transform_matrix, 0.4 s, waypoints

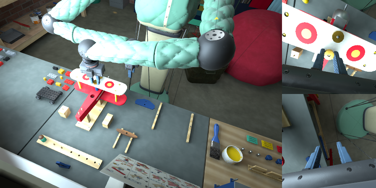R 372 -75 112, 0 0 -100, -100 0 0, 43. L 601 -195 203, 0 0 -100, -17 99 0, 24. Base. Camera 1080 187 854, -60 -15 -78, -35 93 9
right matrix: -0.001 -1.000 0.001 0.372 -1.000 0.001 0.000 -0.075 0.000 -0.001 -1.000 0.112; gripper: 0.043
left matrix: -0.985 -0.170 0.000 0.601 -0.170 0.985 -0.002 -0.195 0.000 -0.002 -1.000 0.203; gripper: 0.024
base: 0.000 0.000 0.000

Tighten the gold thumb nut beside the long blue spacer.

left matrix: -0.751 0.660 -0.003 0.601 0.660 0.751 -0.001 -0.195 0.002 -0.002 -1.000 0.202; gripper: 0.000
